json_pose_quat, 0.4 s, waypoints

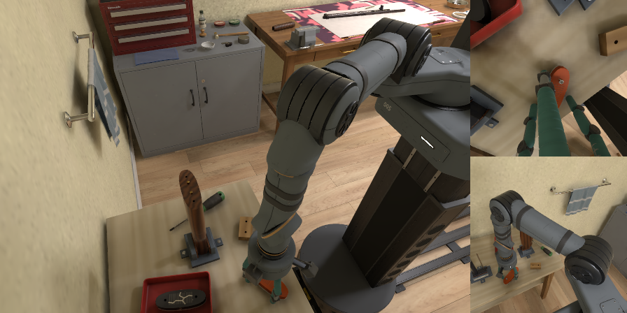R 504 161 22, -1 -1 -100, 7 -100 1, 76. Base. Camera 656 417 777, -19 -68 -71, -96 27 0
{"arm": {"position": [0.504, 0.161, 0.022], "rotation": [0.004, 0.999, 0.034, -0.006], "gripper": 0.076}, "base": [0.000, 0.000, 0.000]}

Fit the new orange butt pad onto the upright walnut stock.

{"arm": {"position": [0.504, 0.161, 0.020], "rotation": [0.004, 0.999, 0.032, -0.006], "gripper": 0.055}}
